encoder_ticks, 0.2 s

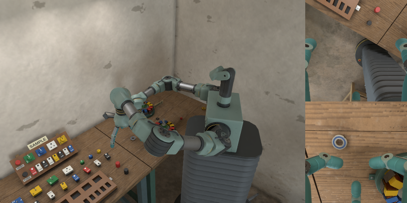R joints 86 28 -94 86 -124 101 -4, 551 -142 87, -1 0 -100, -86 -51 1, 49, tips 0 -32 133, 28 16 133, -28 16 133. L joints 127 42 -105 89 -107 126 -58, 490 263 380, 0 0 -100, 50 -86 0, 142, tips 0 82 147, 71 -41 147, -71 -41 147. Torso joints 377. Base. Camera 144 1078 1159, 20 -81 -55, -97 -23 -2
3031,2365,976,3023,639,3200,2003,49,0,-32,133,28,16,133,-28,16,133,3496,2525,856,3059,826,3483,1385,142,0,82,147,71,-41,147,-71,-41,147,377,0,0,2048

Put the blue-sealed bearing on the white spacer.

2991,2288,971,2867,638,3151,1951,48,0,-32,133,28,16,133,-28,16,133,3496,2525,857,3059,826,3483,1386,142,0,82,147,71,-41,147,-71,-41,147,377,0,0,2048
